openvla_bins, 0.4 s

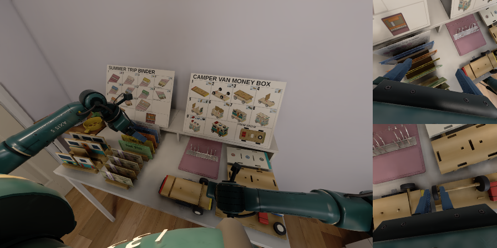R 136 259 514, 15 40 91, 95 18 -24, 25. L -209 32 580, 40 51 76, 60 49 -64, 110. Base. Head 16 39. Camera 573, 0 -78 -62

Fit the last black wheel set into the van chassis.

128 128 128 128 128 128 0 128 128 128 128 128 128 255 128 128 128 128 128
